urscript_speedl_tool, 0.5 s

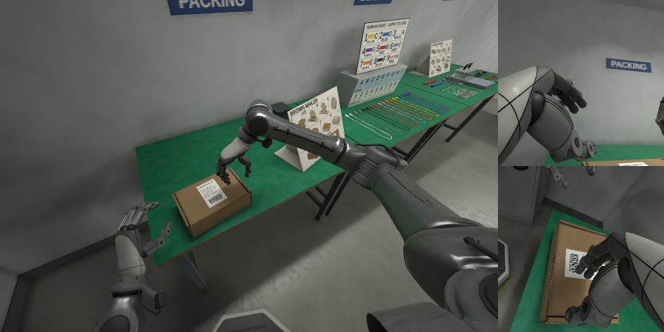R -40 478 421, 15 99 -6, -97 13 -22, 54, tips 13 16 134, 25 85 135, 7 87 135, -12 86 131. L -242 450 252, 24 34 91, 50 76 -42, 52, tips 13 -17 134, 25 -85 135, 7 -85 135, -11 -86 131. Base. Head -8 45. Camera 1450, 0 71 71, 100 0 0

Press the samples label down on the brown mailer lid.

speedl(in_tool([0.003, -0.135, -0.002, -0.13, -0.01, 0.83]), a=5) # right
rq_move(123) # right
set_thumb([0.000, 0.000, 0.000]) # right
set_index([0.000, 0.000, 0.000]) # right
set_middle([0.000, 0.000, 0.000]) # right
set_ring([0.000, 0.000, 0.000]) # right
speedl(in_tool([0.001, 0.001, 0.000, 0.00, 0.00, 0.00]), a=5) # left
rq_move(124) # left
set_thumb([0.000, 0.000, 0.000]) # left
set_index([0.000, 0.000, 0.000]) # left
set_middle([0.000, 0.000, 0.000]) # left
set_ring([0.000, 0.000, 0.000]) # left
set_base([0.000, 0.000, 0.000])
set_head([0.00, 0.00])
